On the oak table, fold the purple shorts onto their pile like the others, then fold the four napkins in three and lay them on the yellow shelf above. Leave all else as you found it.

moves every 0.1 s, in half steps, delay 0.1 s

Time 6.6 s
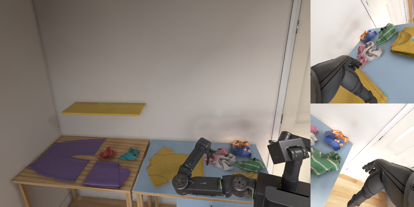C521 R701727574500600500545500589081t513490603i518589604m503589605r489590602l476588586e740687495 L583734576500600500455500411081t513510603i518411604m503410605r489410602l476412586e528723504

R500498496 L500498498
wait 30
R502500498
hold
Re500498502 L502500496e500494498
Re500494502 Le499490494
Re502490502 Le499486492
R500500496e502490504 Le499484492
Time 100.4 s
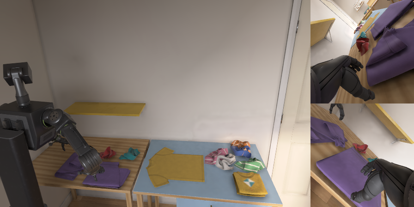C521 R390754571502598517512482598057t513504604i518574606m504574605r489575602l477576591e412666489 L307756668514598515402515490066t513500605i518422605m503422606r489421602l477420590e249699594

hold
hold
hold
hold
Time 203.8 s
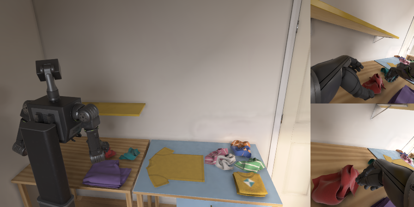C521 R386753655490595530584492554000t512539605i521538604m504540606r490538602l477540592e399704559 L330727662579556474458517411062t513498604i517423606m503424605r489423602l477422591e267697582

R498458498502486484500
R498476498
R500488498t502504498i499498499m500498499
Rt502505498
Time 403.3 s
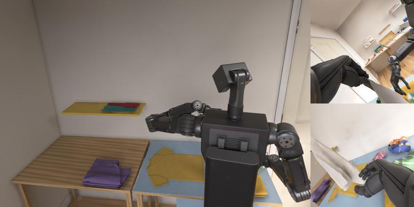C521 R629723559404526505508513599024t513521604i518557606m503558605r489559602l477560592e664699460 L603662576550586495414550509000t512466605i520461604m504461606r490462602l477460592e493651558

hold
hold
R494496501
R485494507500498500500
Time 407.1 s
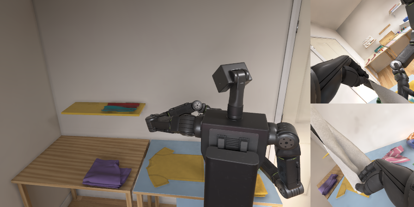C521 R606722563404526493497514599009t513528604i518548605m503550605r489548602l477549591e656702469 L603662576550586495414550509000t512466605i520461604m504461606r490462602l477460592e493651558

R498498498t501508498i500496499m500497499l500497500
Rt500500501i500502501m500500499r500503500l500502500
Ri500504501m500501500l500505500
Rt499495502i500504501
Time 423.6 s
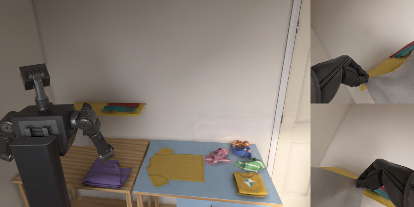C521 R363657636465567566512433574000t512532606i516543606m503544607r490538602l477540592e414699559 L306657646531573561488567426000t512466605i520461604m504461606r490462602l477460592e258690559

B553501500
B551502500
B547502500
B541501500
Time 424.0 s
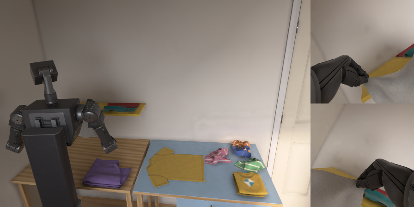C521 R363657663465567566513434574000t512532606i516543606m503544607r490538602l477540592e415699582 L306657673531573561488566426000t512466605i520461604m504461606r490462602l477460592e258690582

B533501500
B524501500
B514500500
hold
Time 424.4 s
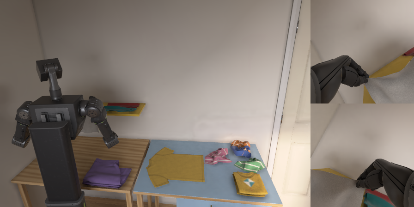C521 R363657678465567566512434574000t512532606i516543606m503544607r490538602l477540592e414699597 L306657688531573561488566426000t512466605i520461604m504461606r490462602l477460592e258690596

hold
hold
hold
hold
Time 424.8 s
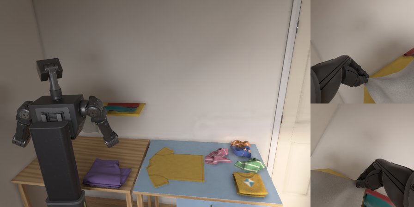C521 R363657678465566566512433573000t512532606i516543606m503544607r490538602l477540592e415699598 L306656687531573561488567427000t512466605i520461604m504461606r490462602l477460592e258690597

hold
hold
hold
hold
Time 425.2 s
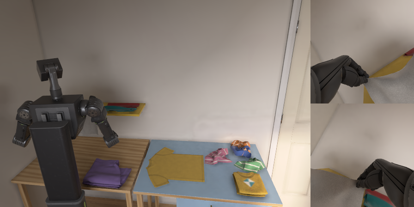C521 R363657679465567566512434574000t512532606i516543606m503544607r490538602l477540592e415699598 L306657689531573561488566426000t512466605i520461604m504461606r490462602l477460592e258690598

hold
hold
hold
hold
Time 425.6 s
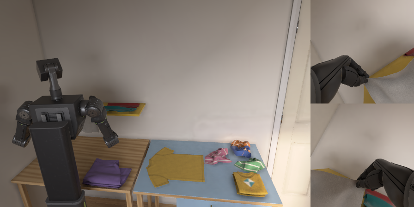C521 R363657678465567566512433574000t512532606i516543606m503544607r490538602l477540592e415699598 L306657688531573561488567426000t512466605i520461604m504461606r490462602l477460592e258690598

hold
hold
hold
hold
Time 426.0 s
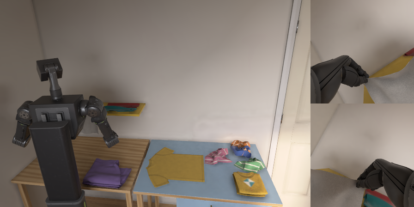C521 R363657679465567566512433574000t512532606i516543606m503544607r490538602l477540592e415699598 L306657688531573561488567426000t512466605i520461604m504461606r490462602l477460592e258690598

hold
hold
hold
hold
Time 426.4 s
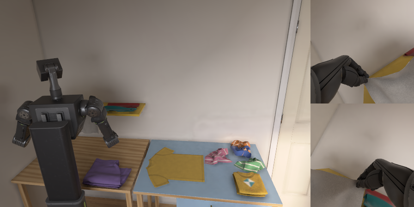C521 R363657679465567566512433574000t512532606i516543606m503544607r490538602l477540592e415699598 L306657688531573561488567426000t512466605i520461604m504461606r490462602l477460592e258690598

hold
hold
hold
hold
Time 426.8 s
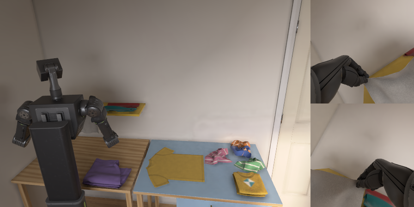C521 R363657679465567566512433574000t512532606i516543606m503544607r490538602l477540592e415699598 L306657688531573561488567426000t512466605i520461604m504461606r490462602l477460592e258690598

hold
hold
hold
hold
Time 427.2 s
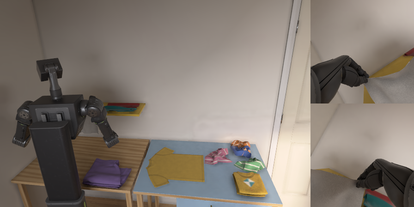C521 R363657679465567566512433574000t512532606i516543606m503544607r490538602l477540592e415699598 L306657688531573561488567426000t512466605i520461604m504461606r490462602l477460592e258690598

hold
hold
hold
hold
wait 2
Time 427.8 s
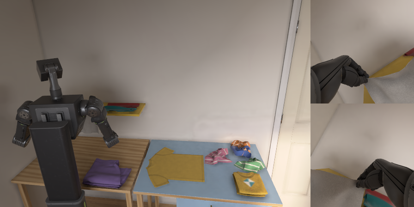C521 R363657679465567566512433574000t512532606i516543606m503544607r490538602l477540592e415699598 L306657688531573561488567426000t512466605i520461604m504461606r490462602l477460592e258690598

hold
hold
hold
hold
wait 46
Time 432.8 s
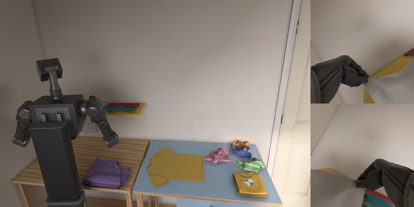C521 R363657679465567566512433574000t512532606i516543606m503544607r490538602l477540592e415699598 L306657688531573561488567426000t512466605i520461604m504461606r490462602l477460592e258690598

hold
hold
hold
hold
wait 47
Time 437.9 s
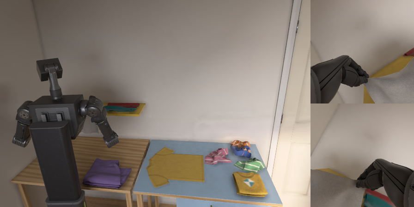C521 R363657679465567566512433574000t512532606i516543606m503544607r490538602l477540592e415699598 L306657688531573561488567426000t512466605i520461604m504461606r490462602l477460592e258690598

hold
hold
hold
hold
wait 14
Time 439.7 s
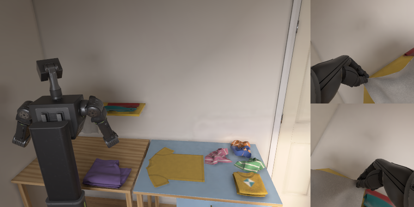C521 R363657679465567566512433574000t512532606i516543606m503544607r490538602l477540592e415699598 L306657688531573561488567426000t512466605i520461604m504461606r490462602l477460592e258690598

hold
hold
hold
hold
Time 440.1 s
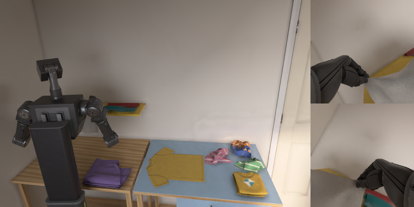C521 R363657679465567566512433574000t512532606i516543606m503544607r490538602l477540592e415699598 L306657688531573561488567426000t512466605i520461604m504461606r490462602l477460592e258690598

hold
hold
hold
hold
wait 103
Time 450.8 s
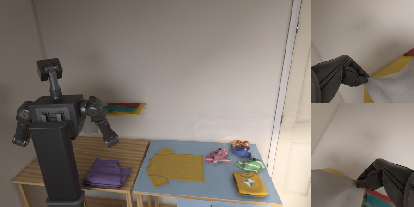C521 R363657679465567566512433574000t512532606i516543606m503544607r490538602l477540592e415699598 L306657688531573561488567426000t512466605i520461604m504461606r490462602l477460592e258690598

hold
hold
hold
hold
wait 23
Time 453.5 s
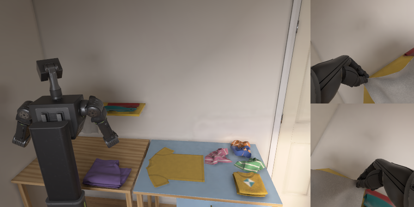C521 R363657679465567566512433574000t512532606i516543606m503544607r490538602l477540592e415699598 L306657688531573561488567426000t512466605i520461604m504461606r490462602l477460592e258690598

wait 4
R502492496502500500500 L500492496502500500500
R501482494504500500500 L500482496504500498500
R501466492508498501500 L499466494508502499500
R501452492510498501500e509486531 L497452494510502499500
R503444492512498501500e514480540 L495442493510500499500
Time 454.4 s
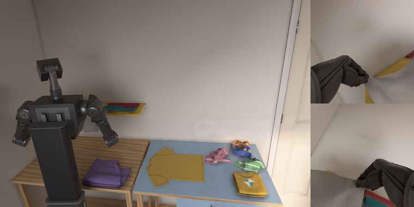C521 R363653678465564568512431572000t512532606i516543606m503544607r490538602l477540592e414699599 L305653688532571563488569429000t512466605i520461604m504461606r490462602l477460592e258690598

R503438492512498501500e519474548 L495438493510500497500
R503436494512496501500e513474550 L494436495512500497500
R503434494512496501500e505474549 L494436495512500497500
R501434494512498499500e495476546 L496436496510500499500
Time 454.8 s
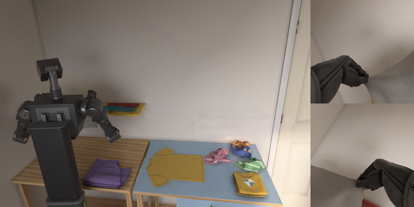C521 R363642677463559571511427567000t512532606i516543606m503544607r490538602l477540592e417695607 L304642688533566567488573433000t512466605i520461604m504461606r490462602l477460592e257687603

R501434494512498499500 L496436496510500499500
R500436496510498499500 L496436496510500499500
R500438496508498501500e501464550 L496436498510500497500
R502436500508500501500e501458554 L496434502510500497500
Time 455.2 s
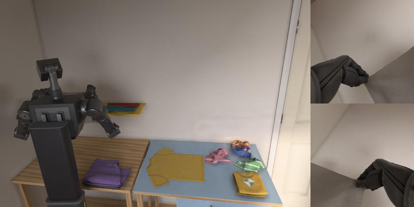C521 R363631677462555575510422562000t512532606i516543606m503544607r490538602l477540592e415690615 L303631687533562571489577438000t512466605i520461604m504461606r490462602l477460592e255683609

R502434504508500499500e483462551 L497432506508500499500
R503430510510500499500e420482532 L499430512508500499500
R502428516508500499500e366496517 L498430518508500499500
R504432522508500499500e366490515 L500432522508500499500
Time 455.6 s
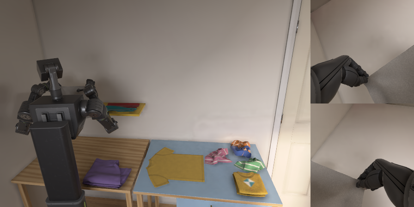C521 R363619679462551577510419558000t512532606i516543606m503544607r490538602l477540592e411684624 L303619690534558574490580441000t512466605i520461604m504461606r490462602l477460592e255677616

R503440528 L499438526506500499500
R505452533506502499500e481466532 L503450530506500499500
R509462535e525464535 L507462535
R512474539e545468531 L510472539
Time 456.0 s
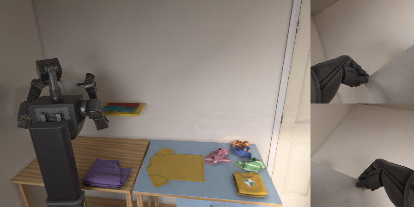C521 R363609684463549579509418556000t512532606i516543606m503544607r490538602l477540592e395680628 L302609695535555576490583444000t512466605i520461604m504461606r490462602l477460592e256670625

R510480543500500502500e551468529 L510480543500500500500
R507484549498500502500e552466527 L507484551498498500500
R507486555496502500500e554462527 L506486557
R508490561496502500500e558456526 L506488563496500502500
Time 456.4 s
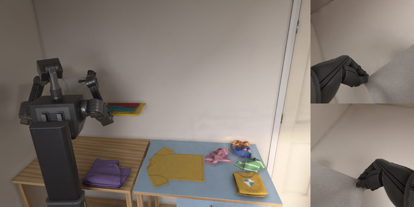C521 R364606693463550579510418556000t512532606i516543606m503544607r490538602l477540592e403674633 L303606704534556576490582444000t512466605i520461604m504461606r490462602l477460592e259666630

R512490565496502500500e564450526 L510490565496500502500
R513492568494502499500e564446524 L511492567494500501500
R515494568494502499500e558446520 L511492567
R514494566494502501500e539452516 L512494565496498502500
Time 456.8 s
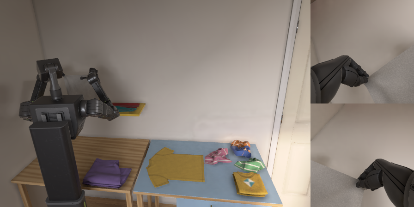C521 R365604705465553578510420559000t512532606i516543606m503544607r490538602l477540592e413666638 L305604716534559573489580441000t512466605i520461604m504461606r490462602l477460592e262661636

R512496563494502501500 L510496563494498501500
R510498561494502501500 L508498561
R508500561494502499500 L508498559494500499500
R508500561494502499500e505464515 L508498559494500501500
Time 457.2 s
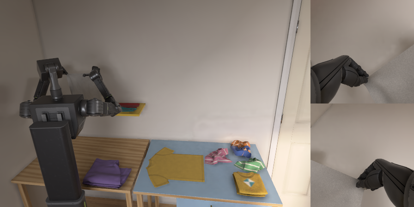C521 R367604717466556576511422562000t512532606i516543606m503544607r490538602l477540592e417658641 L306604728533561571489578438000t512466605i520461604m504461606r490462602l477460592e267655641

R510500561492500501500e513456515 L510498561492500501500
R514500562492500501500e509456515 L510500561492498501500
R514500560492500501500e497460514 L512500559492498501500
R513502556492502501500e489464513 L510502557492498501500
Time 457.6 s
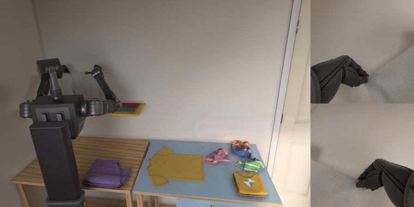C521 R369604729466559573511425566000t512532606i516543606m503544607r490538602l477540592e418651644 L308604739533565568489574434000t512466605i520461604m504461606r490462602l477460592e272648645

R509502551492502501500e493462511 L509502551494500501500
R506504539e497464512 L506504541494500501500
R505502529496500502500e503470506 L505502527
R505500513 L505500513
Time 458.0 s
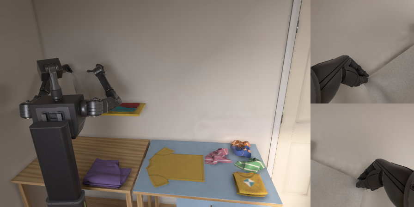C521 R370605738466562570512429569000t512531606i516543606m503544607r490538602l477540592e417645646 L309605749533569565488571431000t512466605i520461604m504461606r490462602l477460592e277641649

hold
hold
L500498496
hold
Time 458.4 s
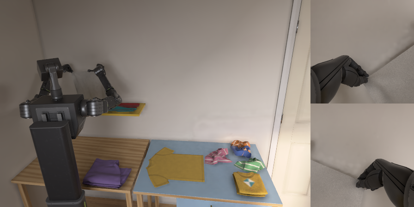C521 R371605739466563570512429570000t512531606i516543606m503544607r490538602l477540592e418643646 L310605750533569565488571431000t512466605i520461604m504461606r490462602l477460592e278639649

R500500498
hold
L500498496
L498498496
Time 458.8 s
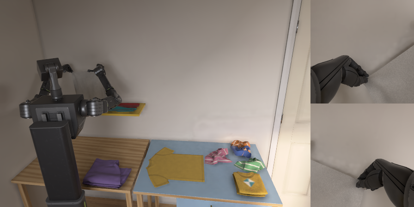C521 R371605740466563570512429570000t512531606i516543606m503544607r490538602l477540592e418643646 L310605750533569565488571431000t512466605i520461604m504461606r490462602l477460592e278639649

hold
hold
hold
hold
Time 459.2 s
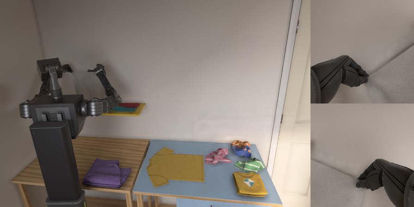C521 R371605739466563570512429570000t512531606i516543606m503544607r490538602l477540592e418643646 L309605750533569565488571431000t512466605i520461604m504461606r490462602l477460592e278639649

hold
hold
hold
hold
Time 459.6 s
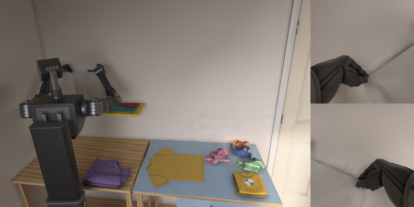C521 R371605739466563570512429570000t512531606i516543606m503544607r490538602l477540592e418643646 L309605750533569565488571431000t512466605i520461604m504461606r490462602l477460592e278639649

hold
hold
hold
hold
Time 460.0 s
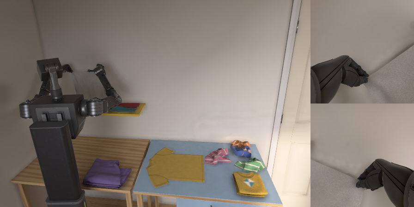C521 R371605739466563570512429570000t512531606i516543606m503544607r490538602l477540592e418643646 L309605750533569565488571431000t512466605i520461604m504461606r490462602l477460592e278639649

hold
hold
hold
hold
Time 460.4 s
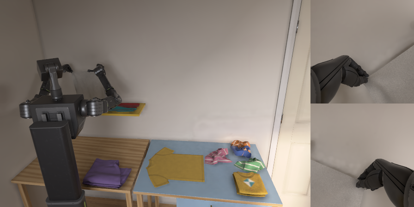C521 R371605739466563570512429570000t512531606i516543606m503544607r490538602l477540592e418643646 L309605750533569565488571431000t512466605i520461604m504461606r490462602l477460592e278639649

hold
hold
hold
hold
hold
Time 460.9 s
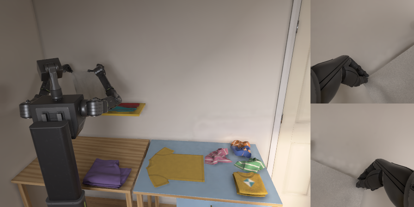C521 R371605739466563570512429570000t512531606i516543606m503544607r490538602l477540592e418643646 L309605750533569565488571431000t512466605i520461604m504461606r490462602l477460592e278639649

hold
hold
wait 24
R500502498498500498500 L502502496498498502500
R500506498 L504506496
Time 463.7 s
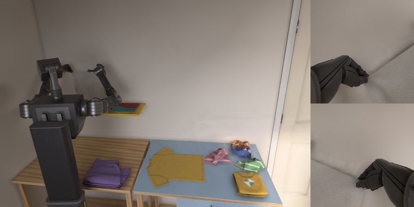C521 R371605739466563570512429570000t512531606i516543606m503544607r490538602l477540592e418643646 L309605750533569565488571431000t512466605i520461604m504461606r490462602l477460592e278639649

R500514500498500500500 L504514498
R500522500498500500500 L504522498496500500500
R500526498496500502500 L502528496
R499530492 L501530492496500502500
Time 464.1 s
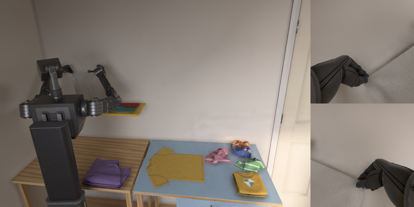C521 R370607740466564569512430570000t512531606i516543606m503544607r490538602l477540592e418644646 L310607750532570564488570430000t512466605i520461604m504461606r490462602l477460592e278640649

R499530486496500502500 L499530486496500502500
R498530482496500500500 L498530482494500501500
R498528478496500500500 L498528478
R498530478496500500500 L496528476
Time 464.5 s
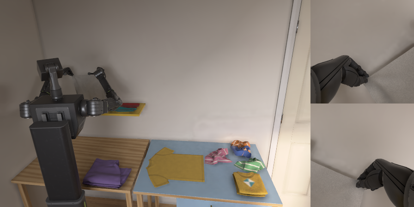C521 R370613739466565568512432572000t512531606i516543606m503544607r490538602l477540592e419648645 L310613749531572562488568427000t512466605i520461604m504461606r490462602l477460592e277644648

R496528476496500502500 L496528476498500500500
R496528476 L496528476
R497528474 L497528474498500500500
R497528472498500500500 L497528470498502502500
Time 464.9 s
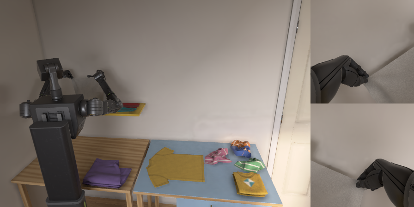C521 R370618735466567566513433573000t512531606i516543606m503544607r490538602l477540592e420652643 L309618746531573561488567427000t512466605i520461604m504461606r490462602l477460592e275649646

R497530468 L497528468
R495528467498500500500 L497528466498500500500
R495528465 L495528465498500500500
R493528465e511522487 L495528465
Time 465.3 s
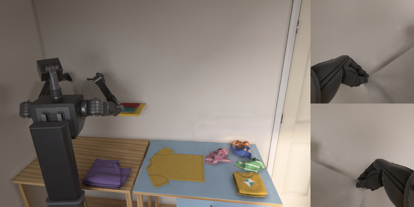C521 R369624730466567566513434574000t512531606i516543606m503544607r490538602l477540592e421658640 L308624740531574560487566426000t512466605i520461604m504461606r490462602l477460592e272655643

R493528465498500500500 L495528465
R495528465 L495528465498500500500
R497526466 L495528465
R495526465 L495526465
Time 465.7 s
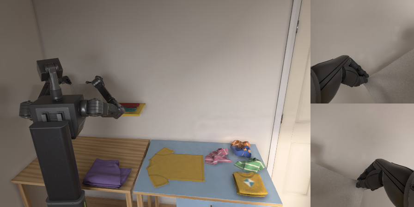C521 R368629724466568565513435575000t512531606i516543606m503544607r490538602l477540592e424662638 L307629735531574560487566426000t512466605i520461604m504461606r490462602l477460592e269661639

R495526465498500502500 L495524465498500502500
R495526467 L495524467
R495524469 L497524470
R497522472 L497524470498502500500
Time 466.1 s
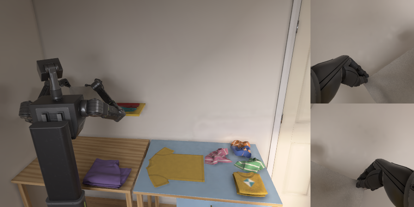C521 R367633719466568565513435575000t512531606i516543606m503544607r490538602l477540592e425667635 L306633730531575559487565425000t512466605i520461604m504461606r490462602l477460592e266666634

R497522474 L497520474
R498520476 L496520476
R498518480 L498518480
R498516482 L500516482
